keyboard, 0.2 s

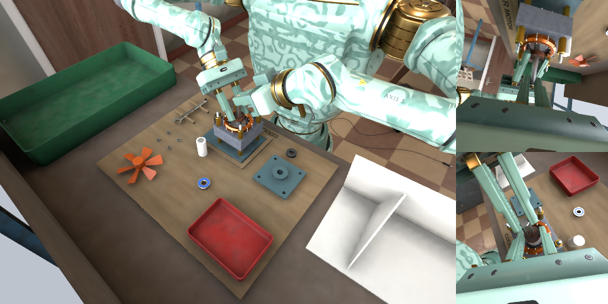R 9 440 499, 38 72 -58, -83 0 -55, 31. L 18 387 490, -63 57 53, -65 -1 -76, 11. Base. Camera 1375, -2 76 65, 100 3 0

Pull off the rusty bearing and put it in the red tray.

R> a1 q11 x30 L> x11
